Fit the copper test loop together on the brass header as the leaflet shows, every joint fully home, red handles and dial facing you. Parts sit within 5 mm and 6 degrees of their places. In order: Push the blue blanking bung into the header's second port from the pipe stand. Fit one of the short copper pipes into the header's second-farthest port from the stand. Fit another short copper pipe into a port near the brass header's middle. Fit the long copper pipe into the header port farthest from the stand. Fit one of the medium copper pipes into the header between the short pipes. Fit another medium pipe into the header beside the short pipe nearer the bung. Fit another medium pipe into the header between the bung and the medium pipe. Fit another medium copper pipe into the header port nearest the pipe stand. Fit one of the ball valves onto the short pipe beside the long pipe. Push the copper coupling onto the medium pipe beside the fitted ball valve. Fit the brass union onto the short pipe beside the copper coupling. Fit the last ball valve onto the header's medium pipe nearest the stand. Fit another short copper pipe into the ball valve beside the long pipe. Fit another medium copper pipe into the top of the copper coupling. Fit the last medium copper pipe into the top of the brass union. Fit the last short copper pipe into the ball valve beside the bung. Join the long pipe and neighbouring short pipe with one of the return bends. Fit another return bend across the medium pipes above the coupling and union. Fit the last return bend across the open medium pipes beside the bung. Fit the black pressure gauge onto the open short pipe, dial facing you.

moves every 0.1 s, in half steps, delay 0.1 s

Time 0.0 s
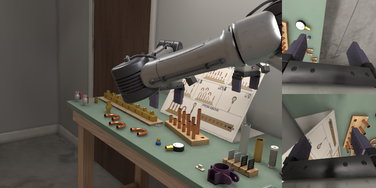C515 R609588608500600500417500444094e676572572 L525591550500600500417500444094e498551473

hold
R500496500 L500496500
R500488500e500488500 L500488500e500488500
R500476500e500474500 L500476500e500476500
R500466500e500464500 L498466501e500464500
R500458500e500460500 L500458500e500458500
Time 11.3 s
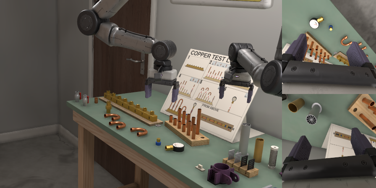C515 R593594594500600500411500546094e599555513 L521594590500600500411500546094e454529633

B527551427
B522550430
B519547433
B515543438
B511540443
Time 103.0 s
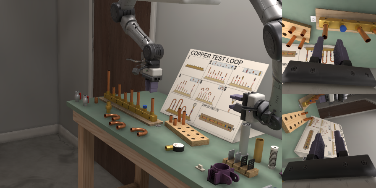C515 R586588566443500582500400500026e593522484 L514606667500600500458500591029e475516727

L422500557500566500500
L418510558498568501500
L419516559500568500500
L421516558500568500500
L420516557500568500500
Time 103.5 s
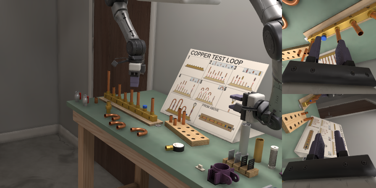C515 R586589566443500582500400500026e593522484 L492607682500600500520500598036e466500732

L421516558500568500500
L421516558501568502500
L422516557501566502500
L421516558500566500500e492480502
L418516558500568500500
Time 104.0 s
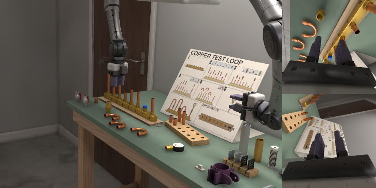C515 R586588566443500582500400500026e593522484 L470612698500600500576500565036e461491732

L421516558500568500500
L420516557500566500500
L422516557500566500500
L422514557501568502500
L427514553500562500500
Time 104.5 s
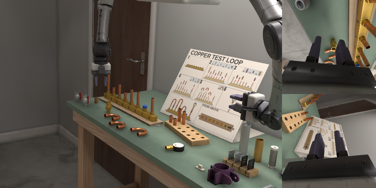C515 R586588566443500582500400500026e593522484 L448616715500600500600500506036e458491730

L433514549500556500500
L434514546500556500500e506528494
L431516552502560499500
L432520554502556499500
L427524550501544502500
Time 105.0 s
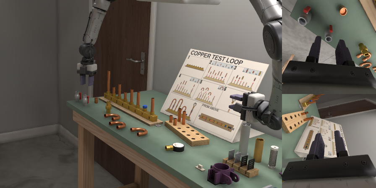C515 R586589566443500582500400500026e593522484 L429621729500600500588500452036e459500727

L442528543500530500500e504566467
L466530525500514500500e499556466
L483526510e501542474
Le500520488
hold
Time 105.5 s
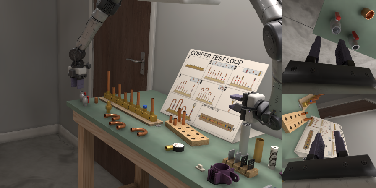C515 R586589566443500582500400500026e593522484 L418628736500600500577500437036e460513721

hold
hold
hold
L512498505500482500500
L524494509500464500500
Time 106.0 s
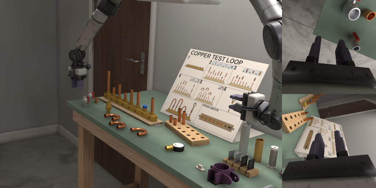C515 R586589566443500582500400500026e593522484 L418627736500600500579500438036e460512721

L529492511500452500500
L528492512500444500500e502478515
L528494512500442500500
L528494512500442500500
L529494511499442498500
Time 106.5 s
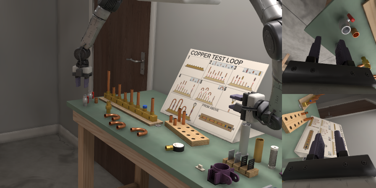C515 R586589566443500582500400500026e593522484 L426626740500600500599501483036e462507726

L529496511499442498500e506486510
L529500511500444500500
L528504512500448500500
L521512508500468500500e508508502
L512516505e504514495
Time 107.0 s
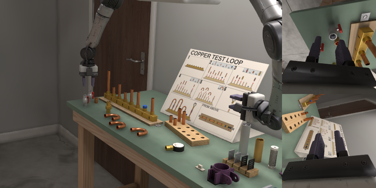C515 R586589566443500582500400500026e593522484 L434626743500600500594500534036e465505728

L503512501500498500500e501512495
hold
hold
hold
L500500500500530500500
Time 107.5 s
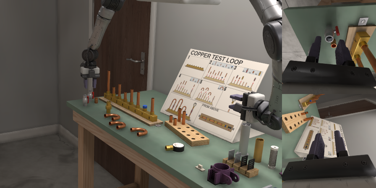C515 R586588566443500582500400500026e593522484 L435628743500600500593500536036e465507727

L500500500500560500500
L500498500500568500500
L500500500500568500500
L500500500500568500500
L500500500500568500500
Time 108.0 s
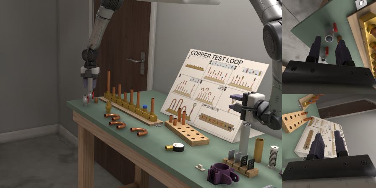C515 R586589566443500582500400500026e593522484 L435628743500600500597500475036e463506727

L498500501500570500500
L500500500500568500500
L500498500500544500500
hold
L501500502
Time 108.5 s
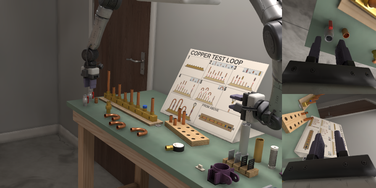C515 R586589566443500582500400500026e593522484 L435627743500600500575500434036e462506726

hold
L502504499
L500518500500496500500
L501534502500494500500
L502538499
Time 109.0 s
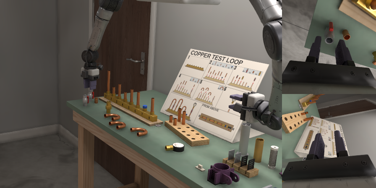C515 R586589566443500582500400500026e593522484 L435631743500600500577500436036e464511724

L502530499
L498516501
L498506501
hold
L500500500500500500464
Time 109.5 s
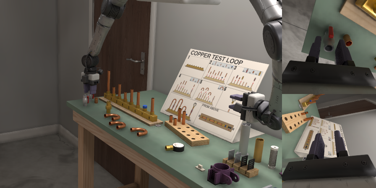C515 R586589566443500582500400500026e593522484 L435636743500600500577500437036e465517721

hold
hold
hold
hold
hold
